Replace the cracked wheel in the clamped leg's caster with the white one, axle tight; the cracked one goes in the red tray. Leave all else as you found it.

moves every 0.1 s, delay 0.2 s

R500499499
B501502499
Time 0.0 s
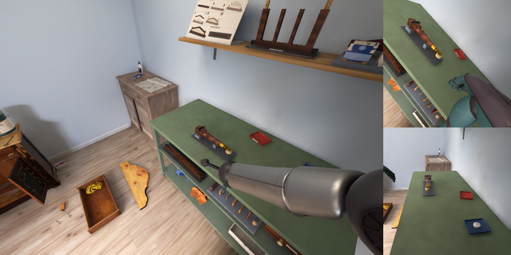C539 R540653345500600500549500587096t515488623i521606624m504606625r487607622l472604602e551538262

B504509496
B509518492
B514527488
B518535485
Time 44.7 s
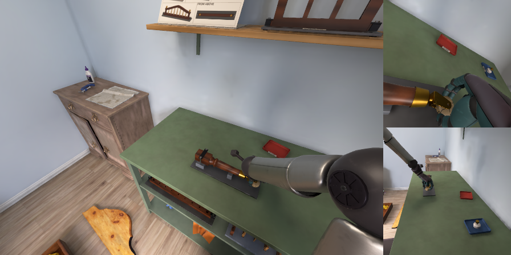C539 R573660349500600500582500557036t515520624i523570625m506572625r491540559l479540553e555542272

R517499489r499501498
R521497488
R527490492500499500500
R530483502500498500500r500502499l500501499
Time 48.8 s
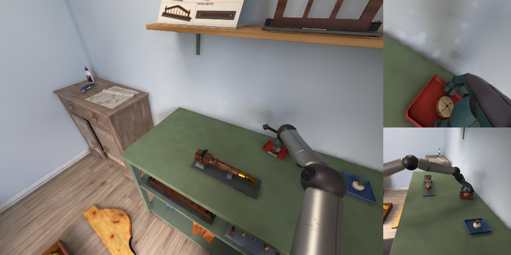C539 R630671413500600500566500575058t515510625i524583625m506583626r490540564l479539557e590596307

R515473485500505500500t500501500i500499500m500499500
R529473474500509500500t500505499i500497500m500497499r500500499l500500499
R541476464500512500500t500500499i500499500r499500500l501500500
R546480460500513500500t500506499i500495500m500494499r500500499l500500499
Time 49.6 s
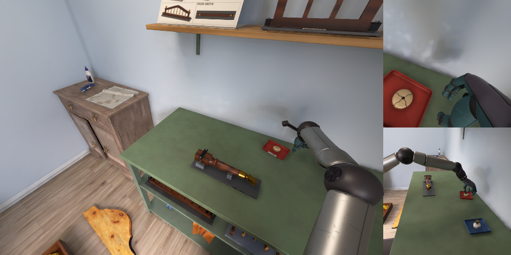C539 R653657393500600500582500557031t515524624i524570625m506570625r490540566l479539559e597584297

R548492458500513500500t500499500i500501500m500500501r499500500
R549494457500513500500
R548495457500514500500i500501500m500501500
R548496458500514500500
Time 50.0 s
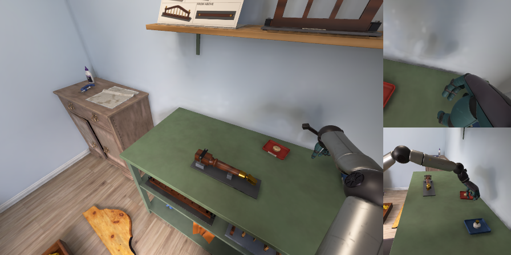C539 R671655378500600501591500542031t515524624i524570625m506570626r490540566l479539559e602581291

R548498458500514500500
R549499458500513500500
R549503458500513500500e519518489
R547506459499513499500e519522491
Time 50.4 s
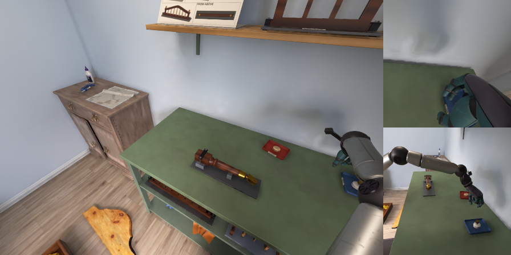C539 R689654363499600501597500526032t515523624i524570625m506570625r490540566l479539559e607583286

R539511465500511499500
R529515474500507500500
R516512485500504500500
hold
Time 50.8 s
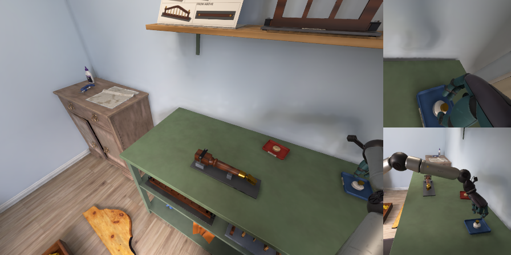C539 R703658352500600500599500514032t515523624i524570625m506570625r490540566l479539559e613590283

hold
hold
hold
hold
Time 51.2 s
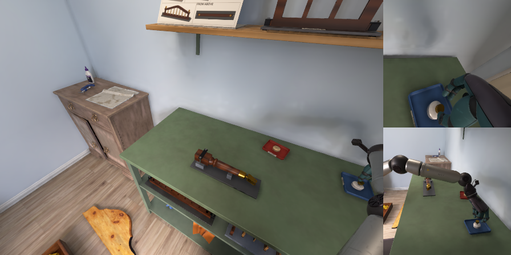C539 R704659351500600500599500513032t515523624i524570625m506570625r490540566l479539559e614592283

hold
R498499499
R497499500
hold
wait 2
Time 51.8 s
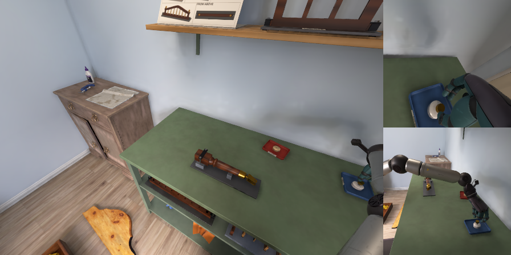C539 R703659351500600500599500513032t515523624i524570625m506570625r490540566l479539559e614591283

R499504499
R499510498
R499514498
R499513499t500504500i500495500m500495500
R499509499
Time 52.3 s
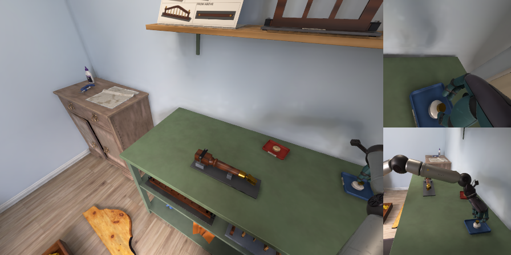C539 R703662351500600500599500513032t515523624i524570625m506570625r490540566l479539559e614592283

Rt500504500i500495500
R499501499t500503500i500495500m500495500
Rt500503500i500495500m500495500
Rt500503500i500495500m500495500
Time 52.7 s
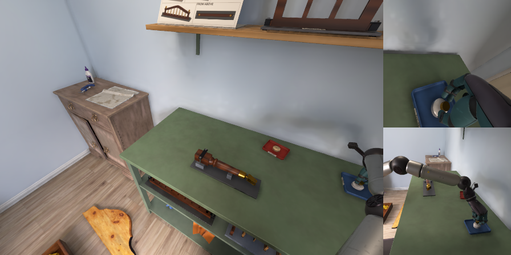C539 R703665351500600500599500513023t515527624i524565625m506565625r490540566l479539559e614593283

Rt500504500i500495500m500495500
Rt500499500i500495500m501500500
Ri500494500
Ri500494500
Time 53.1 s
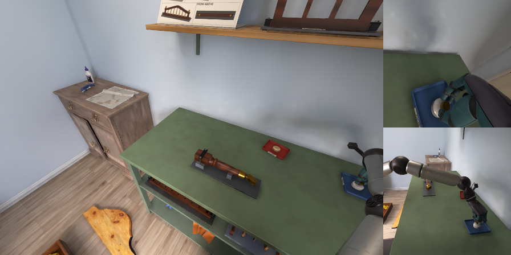C539 R703665351500600500599500513015t515530624i524559626m506561626r490540566l479539559e614593284

Ri500494500
Rt500505499i499498499m499498499
Rt500510498i499497498m499495498r500500497l500500498
hold
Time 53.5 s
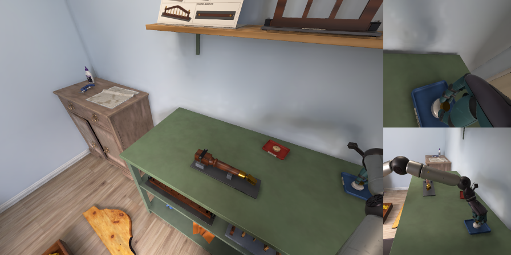C539 R703665351500600500599500513014t515528624i524553626m507561625r490540566l479539559e614593284

Rt500509498i499497498m500494498l501500497
Rt500510498i499496499m500493498r500500497l501501497
hold
Rt501511497i499496499m499492497r500500497l500500498
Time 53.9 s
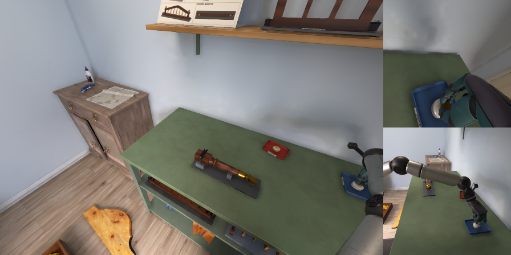C539 R703665351500600500599500513009t515532624i523552624m506561625r490540563l479539556e614593284

Rt501512496i499495498m499491496r500501497l500500498
Rl500500498
R499498499t500512496m500490496r500501497l500501498
R499491499l500501498
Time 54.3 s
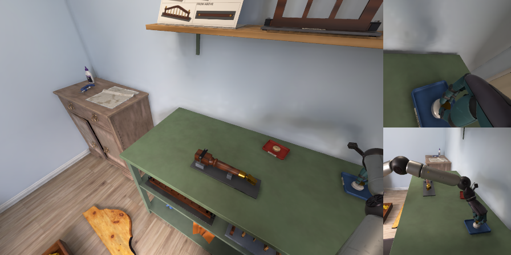C539 R703665351500600500599500513007t516533624i523550624m506561625r490541559l479540554e614593284

R498483500t500513497r500501498
R495476503500498500500t500513496m500489496l500501499
R489475508500496500500r500501499l500501499
R477476518500492500500t500514496m499489495r500501499
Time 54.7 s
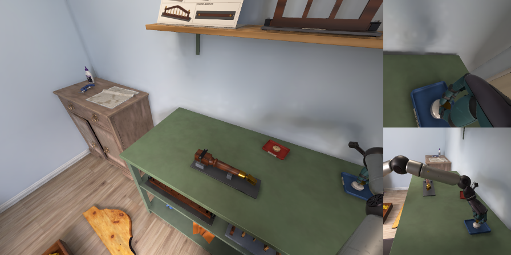C539 R703662351500600500599500513007t516533624i523550624m506561626r490541557l478541552e613591283

R464480528501489500500m499488495r500502499
R456483536501487500500
R453488538501487501500t500515495m500488494
R452491539501487501500e487491508
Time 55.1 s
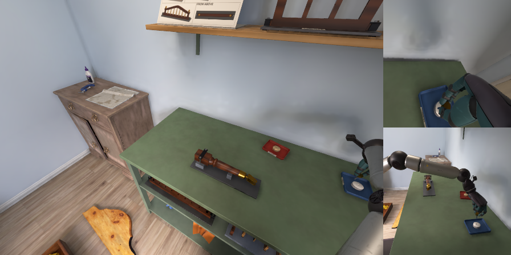C539 R694654359500600501597500524007t516533624i523550624m506560626r490543556l478542551e609583284

R452494538501487501500i499497499
R452495538501487501500
R452496539501487501500
R453498539501487501500
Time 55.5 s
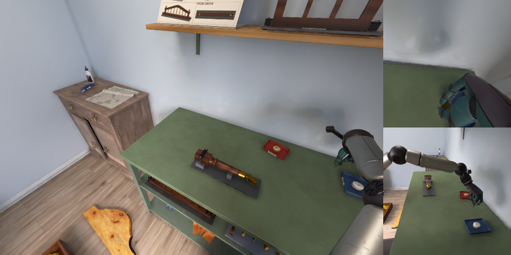C539 R675650375499600502591501541007t516533624i523550624m507561626r490543556l478542551e604579287

R452499539501487500500
R452500539501487500500t500516495m498487494
R452501538501487501500
R453503538501487501500
